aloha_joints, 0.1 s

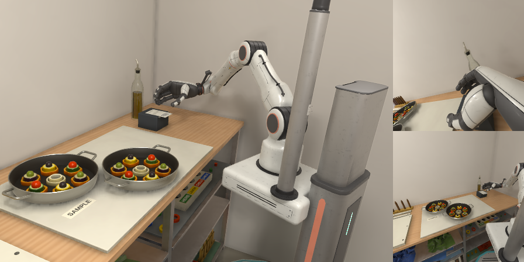R joints 23 49 79 50 101 -92, 708 28 151, -23 89 -38, 93 32 19, 73, tips 21 19 176, 30 113 178, 6 114 178, -17 114 173, -39 117 155. Torso joints 530. Base. Camera -501 1053 599, 65 -68 -35, -70 -71 8
[0.403, 0.857, 1.380, 0.864, 1.765, -1.610, 0.53, 0.021, 0.019, 0.176, 0.030, 0.113, 0.178, 0.006, 0.114, 0.178, -0.017, 0.114, 0.173, -0.039, 0.117, 0.155, 0.530, 0.000, 0.000, 0.000]

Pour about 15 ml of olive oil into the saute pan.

[0.415, 0.900, 1.349, 1.011, 1.677, -1.502, 0.54, 0.021, 0.019, 0.176, 0.030, 0.113, 0.178, 0.006, 0.113, 0.177, -0.017, 0.115, 0.173, -0.039, 0.118, 0.155, 0.530, 0.000, 0.000, 0.000]
